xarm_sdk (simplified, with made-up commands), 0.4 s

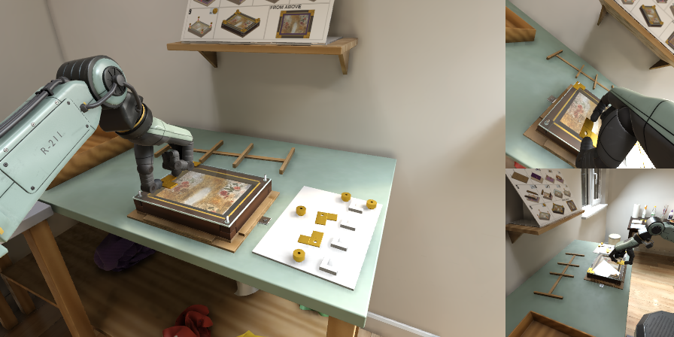R 435 271 95, 0 0 -100, 91 42 0, 22, tips 23 28 129, 23 84 131, 8 54 76, -14 52 68. Base. Camera 242 -281 411, 53 71 -46, 79 -61 -3
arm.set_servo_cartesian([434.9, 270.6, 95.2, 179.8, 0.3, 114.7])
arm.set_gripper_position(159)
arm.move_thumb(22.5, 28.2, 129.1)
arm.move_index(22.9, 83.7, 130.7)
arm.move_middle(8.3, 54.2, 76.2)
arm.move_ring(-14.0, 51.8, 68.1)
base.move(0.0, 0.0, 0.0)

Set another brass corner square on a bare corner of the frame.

arm.set_servo_cartesian([404.9, 334.1, 71.2, 180.2, 0.0, 115.2])
arm.set_gripper_position(46)
arm.move_thumb(22.5, 37.2, 126.1)
arm.move_index(24.5, 73.7, 126.7)
arm.move_middle(8.2, 54.2, 76.1)
